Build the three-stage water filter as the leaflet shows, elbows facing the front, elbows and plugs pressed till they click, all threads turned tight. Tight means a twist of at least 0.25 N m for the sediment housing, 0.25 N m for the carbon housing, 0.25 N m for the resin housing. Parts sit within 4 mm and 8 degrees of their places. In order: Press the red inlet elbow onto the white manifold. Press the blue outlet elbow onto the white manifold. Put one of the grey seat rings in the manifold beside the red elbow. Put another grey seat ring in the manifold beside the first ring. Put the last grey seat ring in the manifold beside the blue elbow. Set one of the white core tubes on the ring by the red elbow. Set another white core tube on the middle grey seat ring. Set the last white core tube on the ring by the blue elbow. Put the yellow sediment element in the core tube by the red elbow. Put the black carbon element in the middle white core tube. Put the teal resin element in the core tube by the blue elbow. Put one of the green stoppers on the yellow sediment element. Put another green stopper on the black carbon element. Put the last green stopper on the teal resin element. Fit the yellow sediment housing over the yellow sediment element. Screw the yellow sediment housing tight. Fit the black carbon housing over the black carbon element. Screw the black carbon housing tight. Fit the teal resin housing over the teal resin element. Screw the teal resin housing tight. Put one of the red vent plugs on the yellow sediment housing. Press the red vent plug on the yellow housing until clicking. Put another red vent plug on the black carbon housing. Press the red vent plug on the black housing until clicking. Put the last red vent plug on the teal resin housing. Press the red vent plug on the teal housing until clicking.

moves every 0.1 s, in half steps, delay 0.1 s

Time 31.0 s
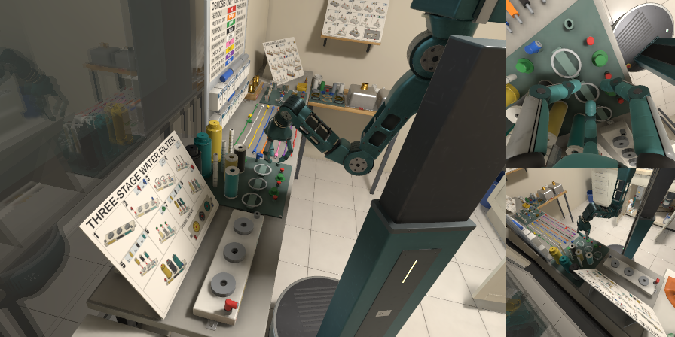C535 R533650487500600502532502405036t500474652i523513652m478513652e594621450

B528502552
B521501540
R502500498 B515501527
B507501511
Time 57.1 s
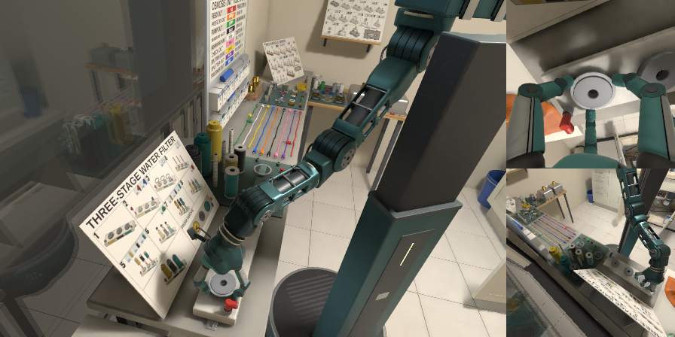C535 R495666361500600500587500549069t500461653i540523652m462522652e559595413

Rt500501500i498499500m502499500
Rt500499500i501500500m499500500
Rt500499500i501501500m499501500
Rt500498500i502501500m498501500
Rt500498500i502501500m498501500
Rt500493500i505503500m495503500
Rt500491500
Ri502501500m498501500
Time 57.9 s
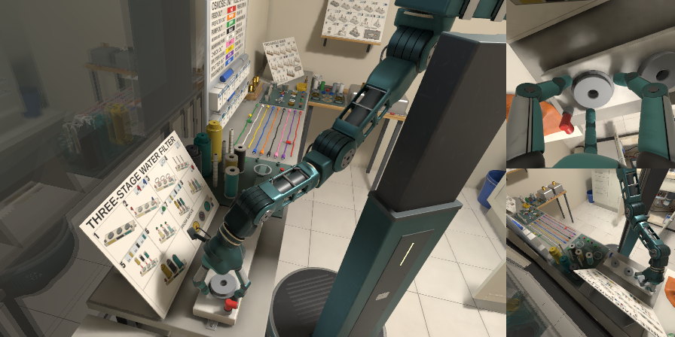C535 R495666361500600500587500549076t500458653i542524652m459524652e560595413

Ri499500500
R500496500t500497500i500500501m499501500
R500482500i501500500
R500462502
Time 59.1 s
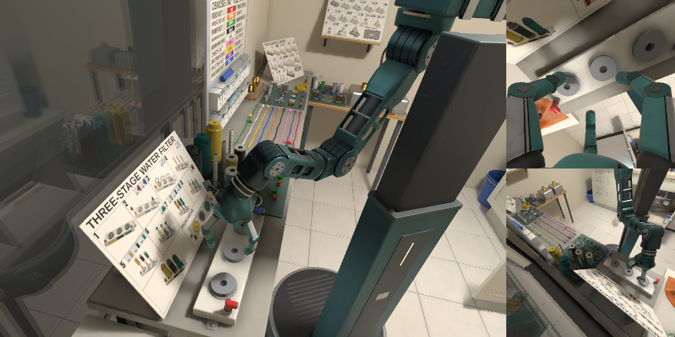C535 R499646380500600500594500535087t500449653i545526652m456526652e568608426

R523488610502532498500
R521492610502532498500
R521496612502534500500
R523496612502536500500
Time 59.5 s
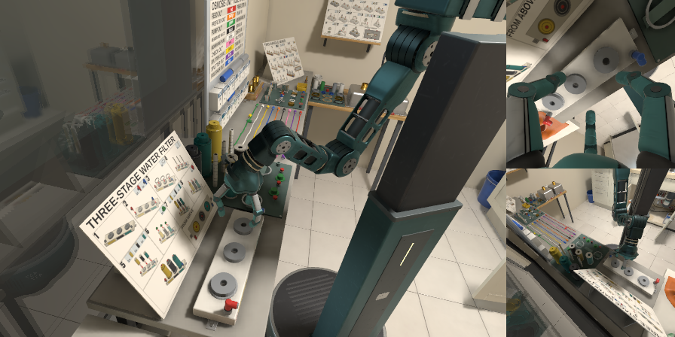C535 R505642405500600500599500511087t500449653i545526652m456526652e574614436

R523496610502538500500
R523496608500538498500
R523498608500538498500
R520498604502538500500
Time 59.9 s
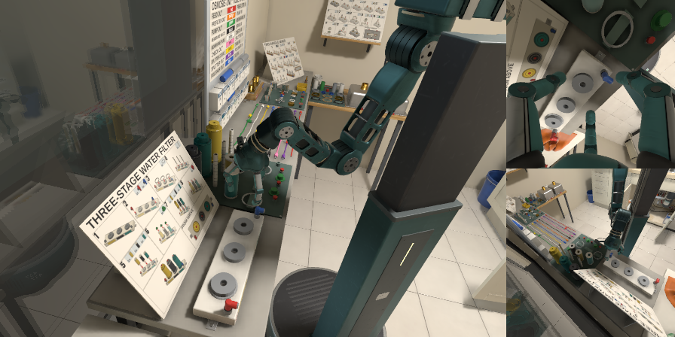C535 R509642427500600499599500485087t500449653i545526652m456526652e580618445

R520496600502538500500
R519496598502538500500
R519496594502540500500
R521498592502540500500
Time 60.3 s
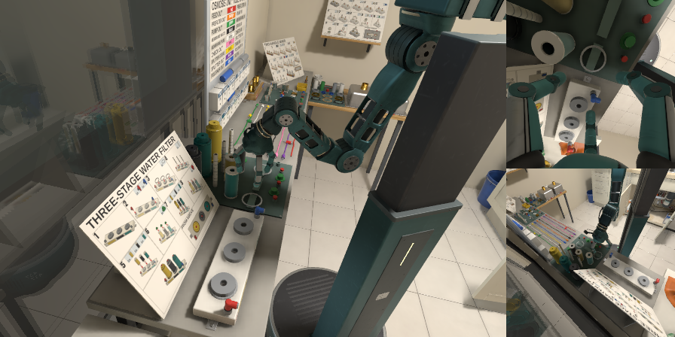C535 R514641448500600499591500459087t500449653i545526652m456526652e584620451

R519502592502538500500
R519504592502538500500
R519508592500538498500
R520514590500538498500
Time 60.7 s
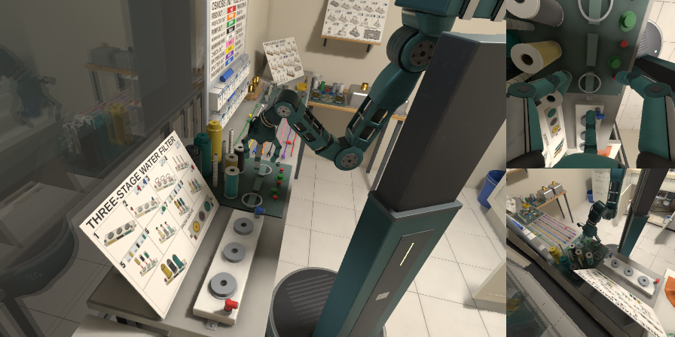C535 R517641467499600500576500436087t500449653i545526652m456526652e586621456

R518522590502538500500
R518532590502538500500
R518548588502538500500
R519562582502534500500
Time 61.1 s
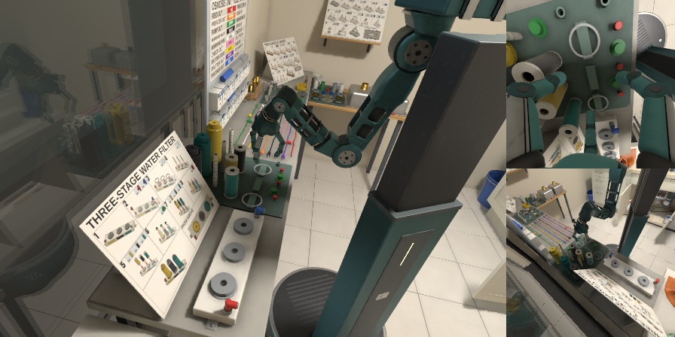C535 R521645486500600499556499417087t500449653i545526652m456526652e587621460

R515574563502526500500
R510578541502518500500
R505568520
R501550508502504502500
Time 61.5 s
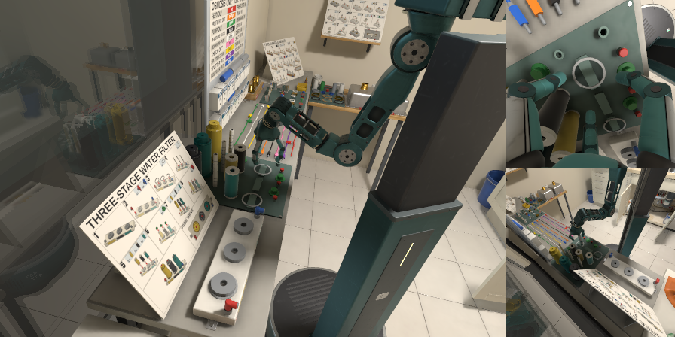C535 R524659500500600499539499408087t500449653i545526652m456526652e590622462

R498526502
R500510500
hold
hold
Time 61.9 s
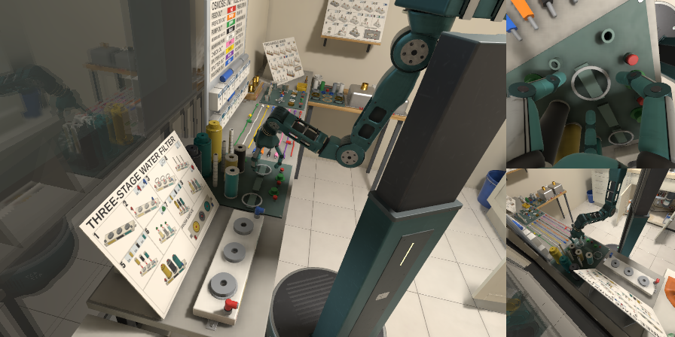C535 R524666501500600500537500407087t500449653i545526652m456526652e592622461

R500514500
R500528500
R502532500
R500526500
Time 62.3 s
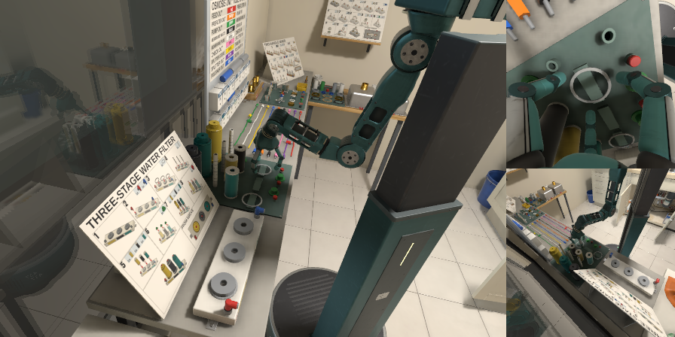C535 R524669501500600500537500407087t500449653i545526652m456526652e592622461

R500516500
hold
Rt500503500i497499500m502499500
Rt500505500i496497500m504497500
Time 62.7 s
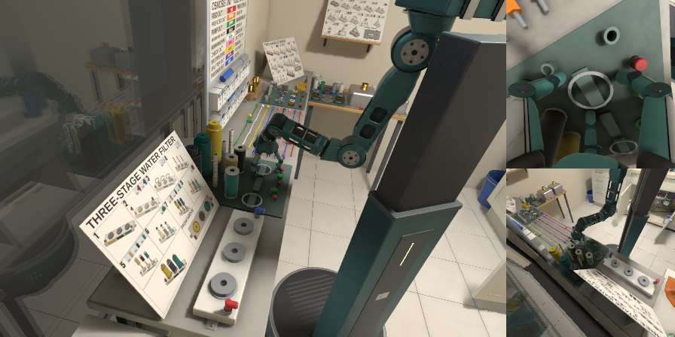C535 R524672501500600500537500407087t500449653i545526652m456526652e593622461

hold
Rt500505499
Rt500505499i496497500m504498500
Rt500505500m504498500
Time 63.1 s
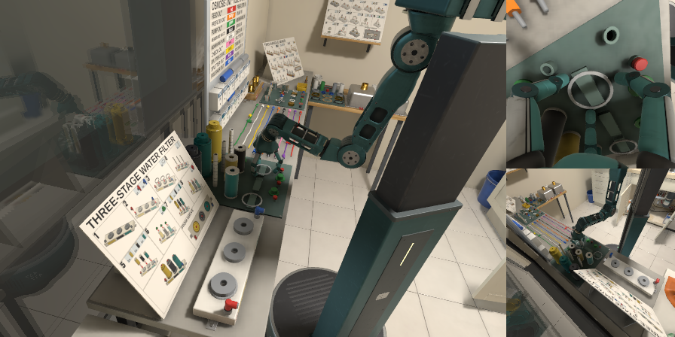C535 R524672501500600500537500407080t500454652i543525652m458524652e592622461

Rt500504500i496498500m504498500
Rt500504500i496498500m504498500
Rt500505500i496498500m504498500
Ri496498500m504498500
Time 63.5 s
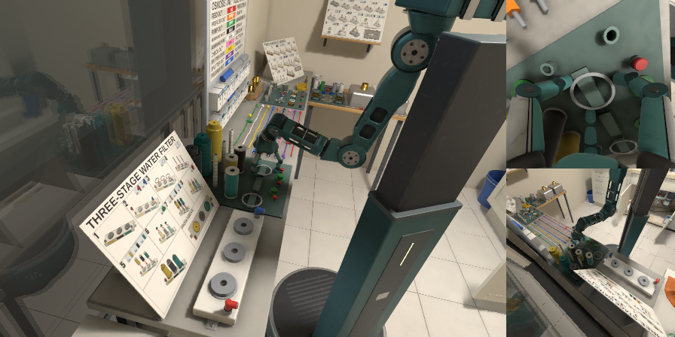C535 R524672501500600500537500407073t500460652i541524652m460523652e593622461

Rt500504500i496498500m500500501
Rt500501500i499500500m501500500
Rt500503499i495497499m506497499
Rt500505499i493496499m508495499
hold
Rt500505499i493496499
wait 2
R500486502
R500466500
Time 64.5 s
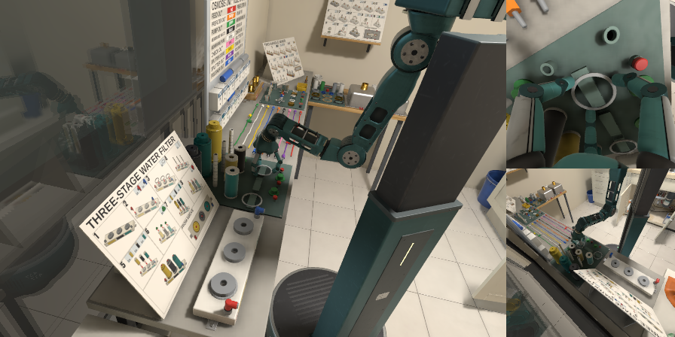C535 R524672501499600500537500407068t500463652i539523652m461523652e593622461

R497442494500498500500
R498424484500494500500
R493410467500488498500
R489408447500482498500
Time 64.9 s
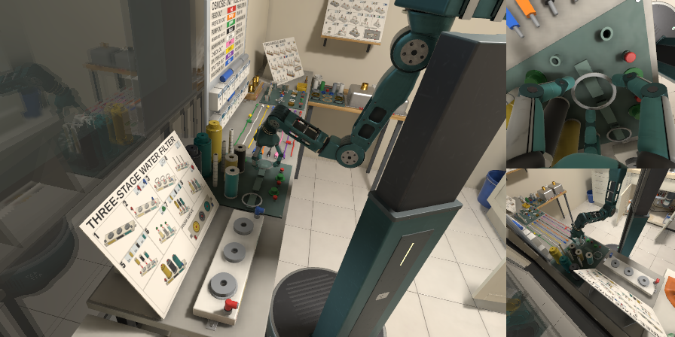C535 R524664500500600500538500408068t500463652i539523652m461522652e591622461

R482418428500476500500
R480432412498470500500
R478448398498464498500
R477462392498462498500
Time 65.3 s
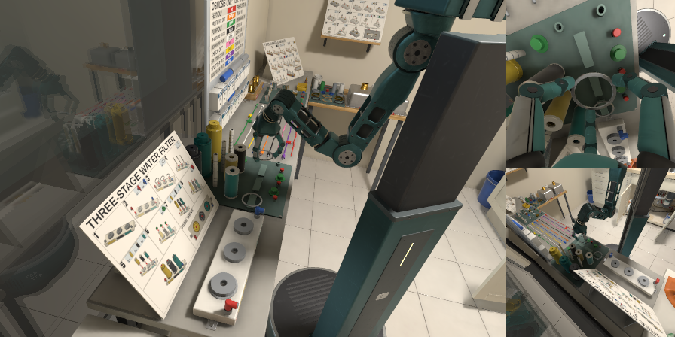C535 R521645486500600501553501415068t500463652i539523652m461522652e587621459

R477476388500462500500
R474486386500460500500
R474494386498460500500
R474498386498462500500
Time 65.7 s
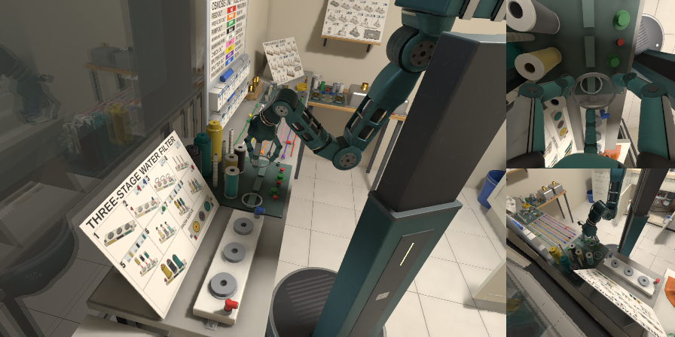C535 R516639463500600501574501433068t500463652i539523652m461522652e583620454

R476502386498462500500
R476502386498464500500
R476504386498466500500
R474504386498466500500
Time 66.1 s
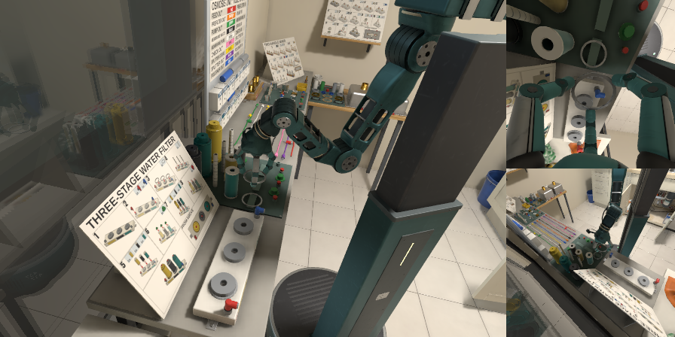C535 R512639440500600501589500455068t500463652i539523652m461522652e580619447

R474508386498468500500
R474512386498470500500
R477518388498472500500
R477526390498472500500
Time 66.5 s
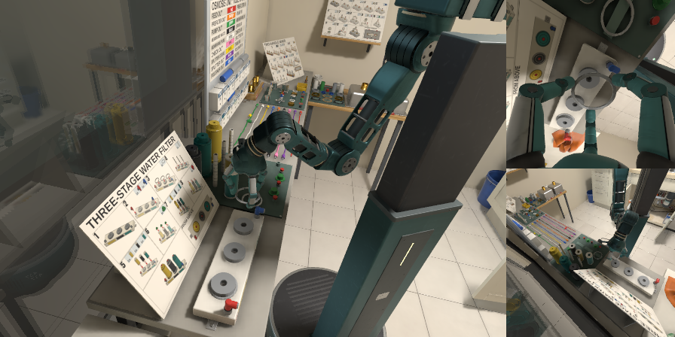C535 R506641416500600500597500477068t500463652i539523652m461522652e575615438

R477538394498476500500
R479550402498478500500
R484562426498484502500
R489568451498490502500
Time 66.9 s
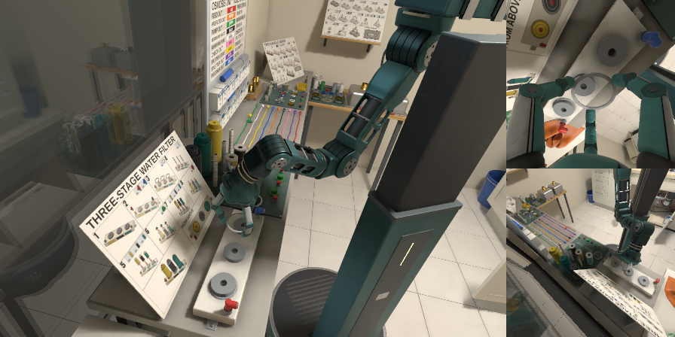C535 R502648395501600500600499494068t500463652i539523652m461522652e570611429

R495560476
R499544492
R500524500
R500510502500500500500
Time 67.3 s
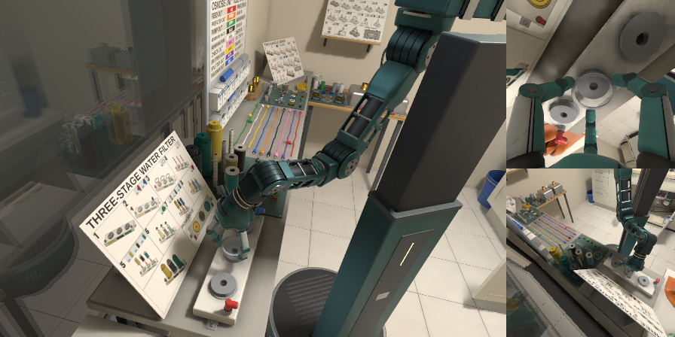C535 R500660387500600500600500499068t500463652i539523652m461522652e570610427

hold
hold
R500504500
R500510502
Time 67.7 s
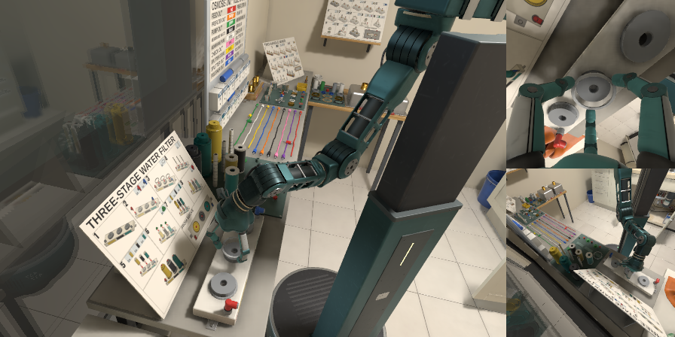C535 R500661387500600500600500499068t500463652i539523652m461522652e570610427

R500514502
R500514502
R500514500
R500514500
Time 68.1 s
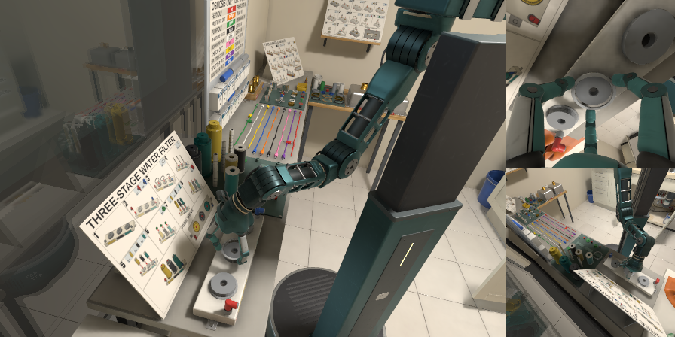C535 R500664388500600500600500499068t500463652i539523652m461522652e570610427

R500510500
hold
hold
hold
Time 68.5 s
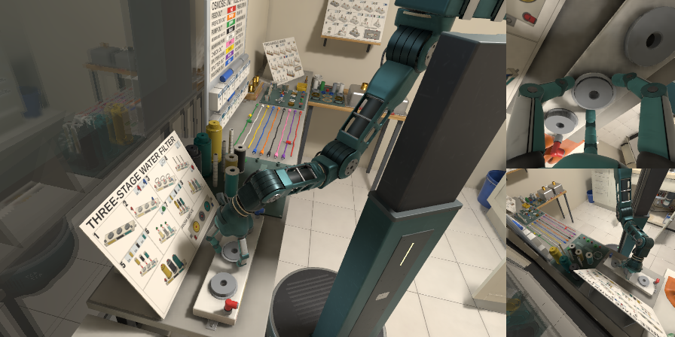C535 R500666388500600500600500499068t500463652i539523652m461522652e570610427

Rt500503499i496498500m504498499
Rt500499500i500500501m501500500
Ri501500500m499501500
Rt500498500i501501500m498501500
Rt500498500i502501499m498501500
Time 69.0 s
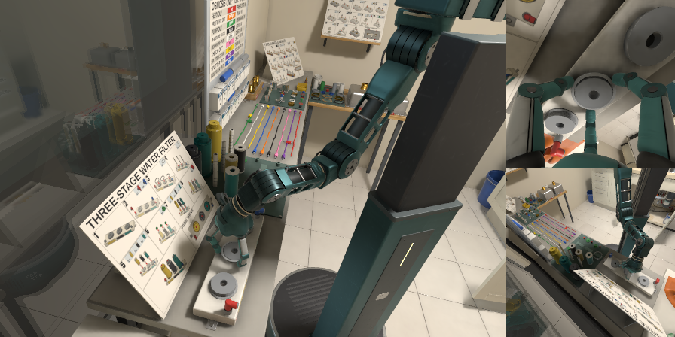C535 R500666388500600500600500499070t500462652i540523652m460523652e571610427

Rt500497500i502501500m498501500
Rt500489500i506503500m495503500
Rt500490500i504502500m496502500
Ri502501500m499501500
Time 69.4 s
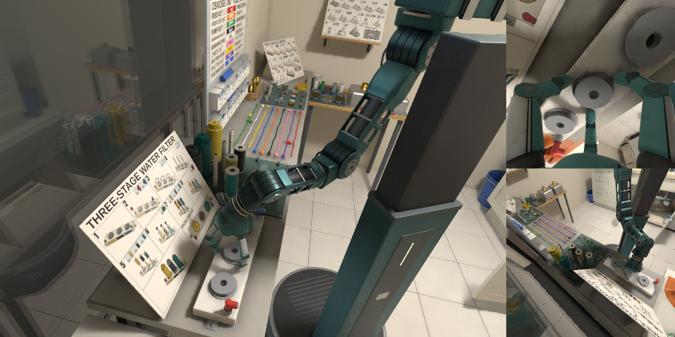C535 R500666388500600500600500499081t500455652i544525652m457525652e571610427

Ri499499500
R500490500t500498500i499500500m499500500
R500474500t500498500
R500452502
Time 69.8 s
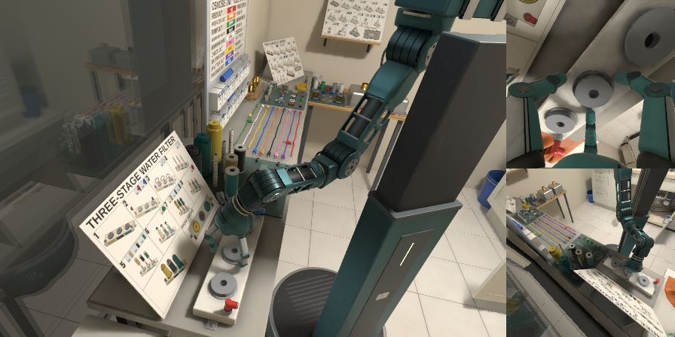C535 R500664388500600500600500499085t500450652i545526652m456525652e571610427

R501432508500502500500
R505418522500510500500
R509410539500518500500
R512418557500526500500
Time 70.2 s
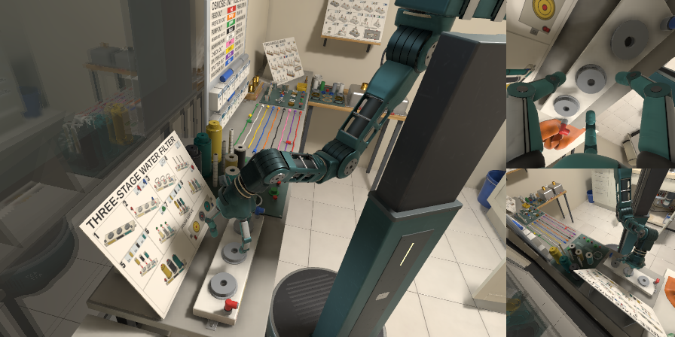C535 R501650390500600500600500494086t500449652i545526652m455526652e570610427

R516432571502532500500
R516450576502538498500
R516464576502538498500
R515476577500538498500
